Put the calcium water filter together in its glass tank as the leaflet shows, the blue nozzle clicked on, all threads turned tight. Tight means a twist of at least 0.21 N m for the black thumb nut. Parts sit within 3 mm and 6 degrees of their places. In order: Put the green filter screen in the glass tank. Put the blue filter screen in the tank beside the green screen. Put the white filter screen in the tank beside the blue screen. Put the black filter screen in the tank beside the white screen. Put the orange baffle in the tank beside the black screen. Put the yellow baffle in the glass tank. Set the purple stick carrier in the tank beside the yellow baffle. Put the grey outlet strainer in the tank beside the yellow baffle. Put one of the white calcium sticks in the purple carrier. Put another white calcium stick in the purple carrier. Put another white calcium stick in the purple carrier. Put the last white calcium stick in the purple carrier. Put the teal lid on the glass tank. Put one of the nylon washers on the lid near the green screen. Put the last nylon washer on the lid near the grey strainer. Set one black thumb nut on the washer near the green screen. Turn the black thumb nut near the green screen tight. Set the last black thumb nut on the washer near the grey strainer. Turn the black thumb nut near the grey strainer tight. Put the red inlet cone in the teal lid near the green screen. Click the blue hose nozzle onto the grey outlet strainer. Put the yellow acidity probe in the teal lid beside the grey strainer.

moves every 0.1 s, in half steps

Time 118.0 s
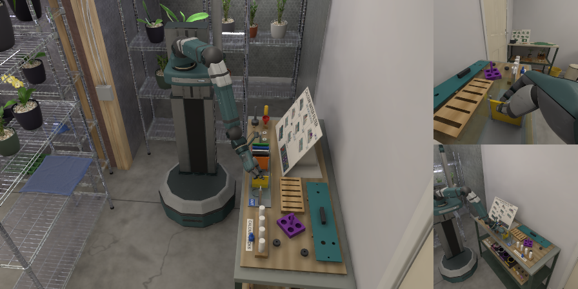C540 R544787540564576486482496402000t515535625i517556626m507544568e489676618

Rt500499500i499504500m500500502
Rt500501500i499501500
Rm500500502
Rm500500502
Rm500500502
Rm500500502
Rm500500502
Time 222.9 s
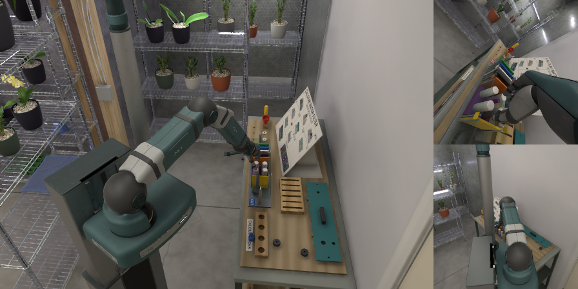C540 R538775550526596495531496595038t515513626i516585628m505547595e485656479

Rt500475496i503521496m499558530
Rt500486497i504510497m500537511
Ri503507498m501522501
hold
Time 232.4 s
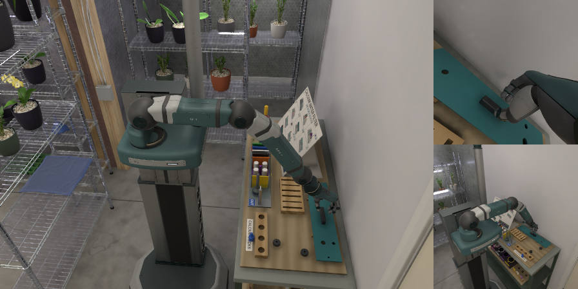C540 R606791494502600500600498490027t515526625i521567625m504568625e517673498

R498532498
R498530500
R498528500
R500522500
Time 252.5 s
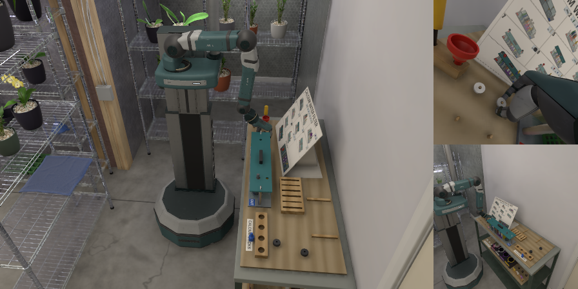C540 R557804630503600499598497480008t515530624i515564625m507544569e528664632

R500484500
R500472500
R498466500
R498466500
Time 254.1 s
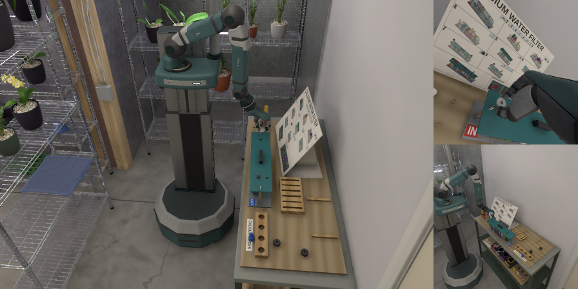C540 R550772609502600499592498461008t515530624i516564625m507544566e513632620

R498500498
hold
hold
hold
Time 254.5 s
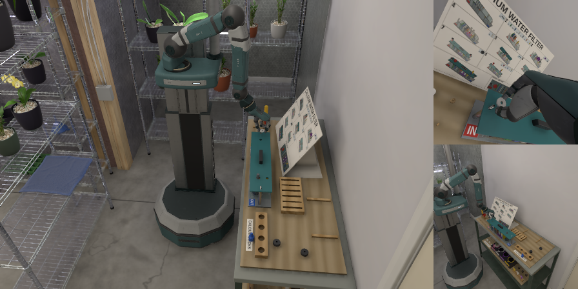C540 R550772609502600499592497461008t515530624i516564625m507544566e513633620

hold
hold
R496502506500498500500
R494504514
R494506516500496500500
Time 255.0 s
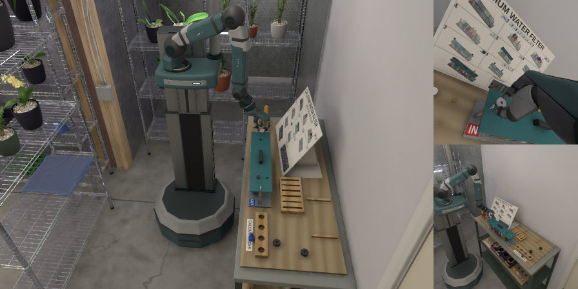C540 R549773610502600499592497461008t515530624i516564625m507544566e514633620

R494506516
R496504510500498500500
R498504504
R498506502
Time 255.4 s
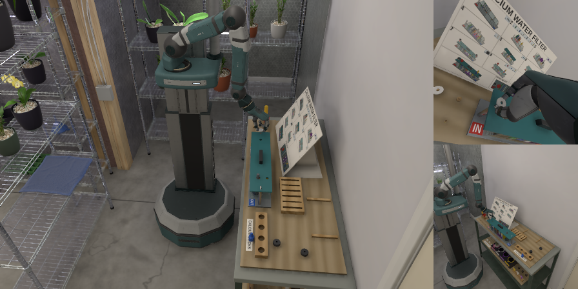C540 R549774612503600499593497463008t515530624i516564625m507544566e515634621

R498508500
R500506500
R500504500
hold
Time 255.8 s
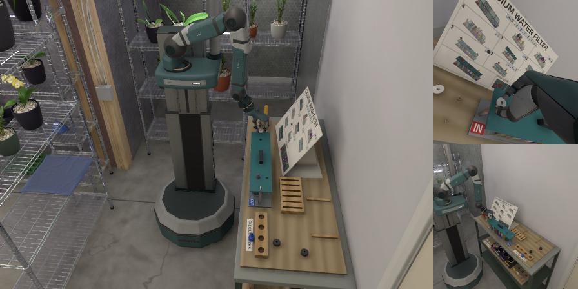C540 R549775612502600499593497463008t515530624i516564625m507544566e515635621

hold
hold
R500508500
R500516500t501504499
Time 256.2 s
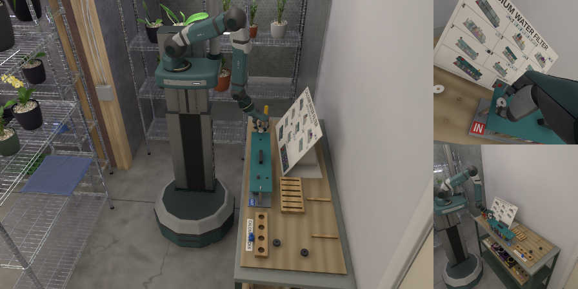C540 R548776612502600499593497463008t515530624i516564625m507544566e516636621

R500514500t500501500i500498500
Rt500499500i500501500
Rt500497500i500503500
Rt500495500i500505500
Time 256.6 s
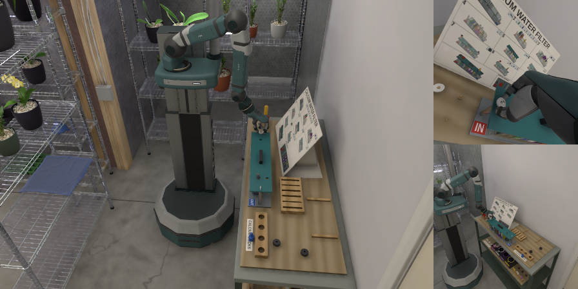C540 R549777612502600499593497463010t515529624i515565626m507544566e516637621

Rt500493500i500506500m500500502
Rt500493500i500504500
Rt500493500m500500506
Rm500500506
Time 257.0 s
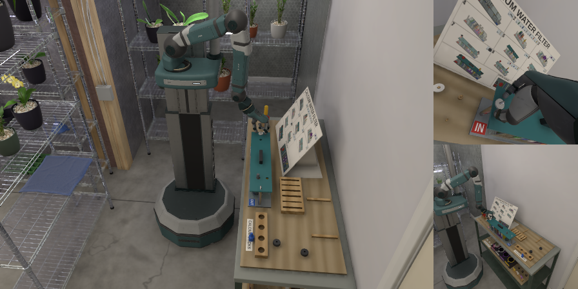C540 R549777612502600499593497463018t515524624i515570625m507544568e516637621

hold
hold
R500482500t500499501
R500468502t500498501i499501500
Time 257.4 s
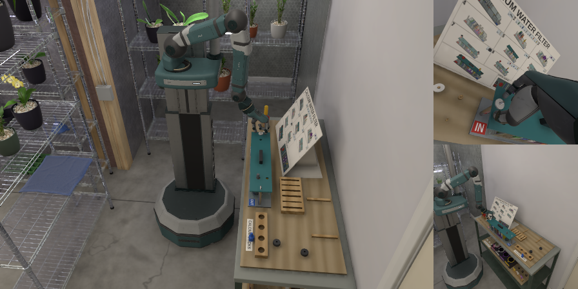C540 R549777612502600499593498463021t515521624i516571625m507543573e516636621

R502472510500498500500t500501500
R506488522500494500500
R515512546500486500500i500501500
R522530569500480500500t500501500m499500501
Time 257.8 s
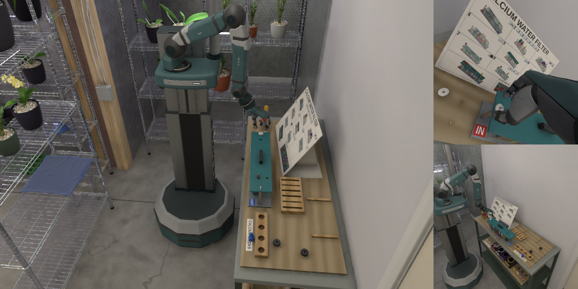C540 R550773617502600499594497467021t515521624i515572625m507543574e516634625

R528542587500476500500
R530548595500474500500
R528560593500476500500
R524570581502480500500
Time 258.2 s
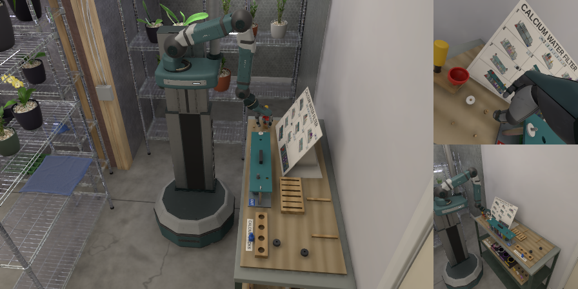C540 R556784635502600499599498485021t515522624i515572625m506543574e524644636

R515568552502488498500
R505558526500494498500
R500534510
R500512504
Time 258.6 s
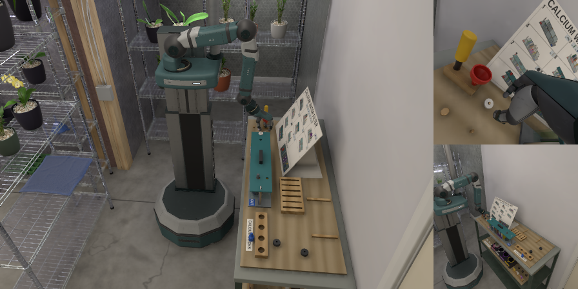C540 R558795641502600499600497490021t515522624i515572625m506543574e528656641

hold
hold
hold
hold
hold
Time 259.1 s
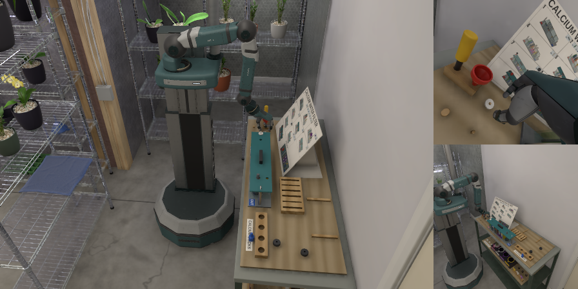C540 R558796642503600500600497490021t515522624i515572625m506543574e528656641

R500512510500498500500
R500522520500496500500
R500524520500496500500
R502518512500496500500
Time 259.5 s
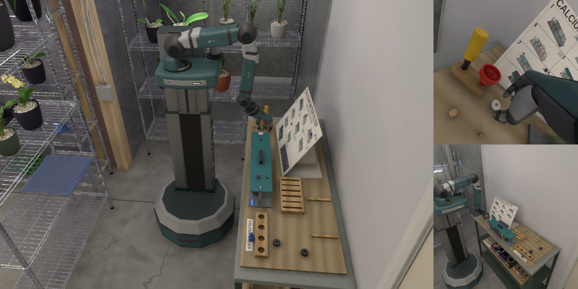C540 R558800645503600500600497493021t515522624i515572625m506543574e529659643

R500516506
R500514502
R500514502
R498516500
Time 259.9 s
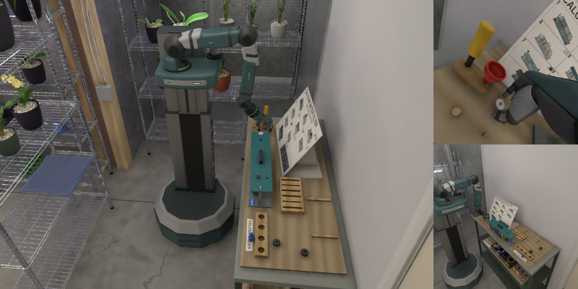C540 R558803645503600500600497494021t515522624i515572625m506543574e530662643

R498510500
hold
hold
Rt500505500i500495500
hold
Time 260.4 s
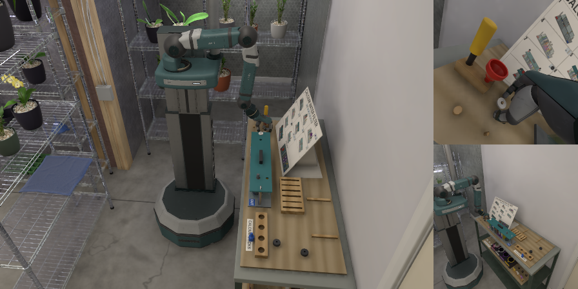C540 R558804645503600500600497494021t515522624i515572626m506543574e530664643

Rt500505500i500494500
Rt500505500i500494500
Rt500504500i500494500
Rt500505500i500494500
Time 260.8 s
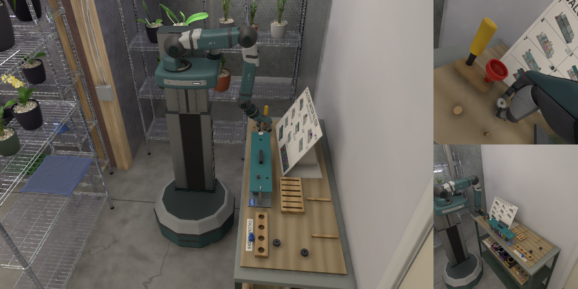C540 R558804645503600500600497494011t515528625i515564626m506543574e530664643

Rt500501500i500498500
Rt500505498i500495498m500500499
Ri501494498m500500497
Rt500507498i501492498
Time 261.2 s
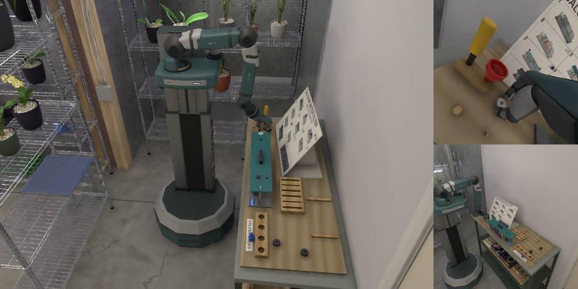C540 R558804645503600500600497494010t515529624i515563625m506544574e530664643

Rm500500497
Rm500500497
Rt501505500i501494499m500500497
R500492500m500500497
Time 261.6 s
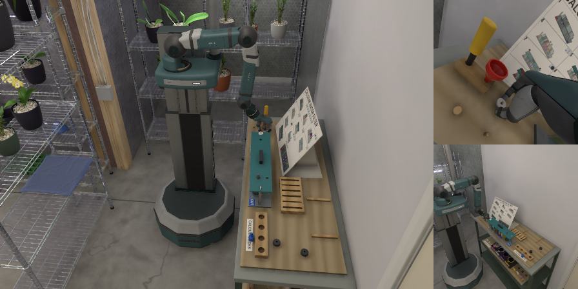C540 R558804645503600500600497494010t515529624i515563626m506544569e530664643

R500478500
R500468500
R498466500i500495498
R500456500
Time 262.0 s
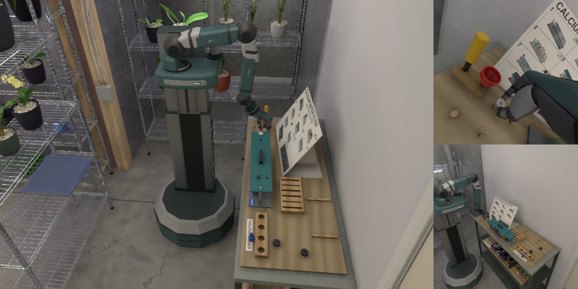C540 R558797645503600500600497494010t515528625i515562626m506544568e529658643

R500438500
R500416498
R498398496500502500500
R495402474500508500500
